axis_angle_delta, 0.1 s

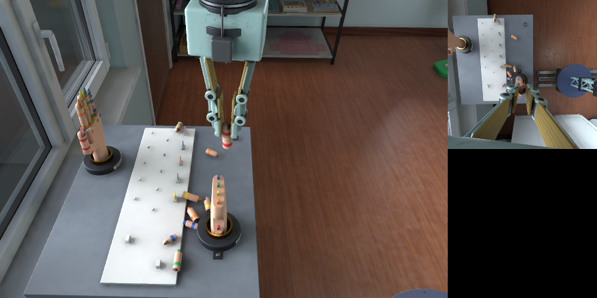R 744 -150 1107, 0 -2 -100, -99 15 0, 18. Base. Camera 741 404 1544, 1 -74 -67, -100 -2 1

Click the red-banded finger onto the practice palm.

position: 0.8 5.0 -2.3; rotation: 0.22 0.00 0.98 4.6; gripper: 0.0
base: 0.0 0.0 0.0
